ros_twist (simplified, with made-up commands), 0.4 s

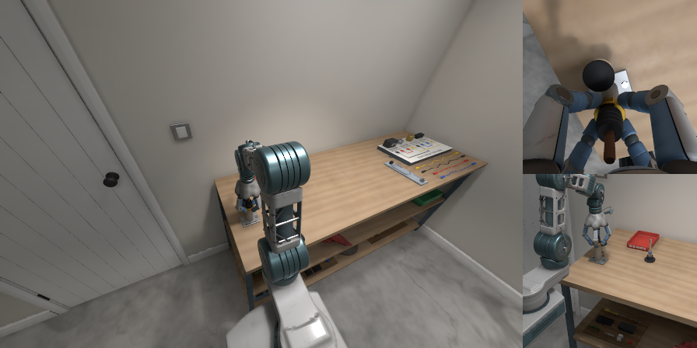R 535 3 966, 0 0 -100, -87 -49 0, 35, tips 0 -27 156, 27 0 157, 0 26 157, -27 0 157. Base. Camera 21 133 1573, 73 -27 -62, -35 -94 0

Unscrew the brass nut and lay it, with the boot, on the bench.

twist: {linear: {x: 0.000, y: 0.000, z: 0.000}, angular: {x: 0.00, y: 0.00, z: 1.57}}
gripper: {position: 0.020}
thumb: {thumb_x: 0.000, thumb_y: 0.008, thumb_z: -0.005}
index: {index_x: -0.011, index_y: 0.000, index_z: -0.010}
middle: {middle_x: 0.000, middle_y: -0.008, middle_z: -0.008}
ring: {ring_x: 0.008, ring_y: 0.000, ring_z: -0.010}
cmd_vel: {linear: {x: 0.000, y: 0.000}, angular: {z: 0.000}}
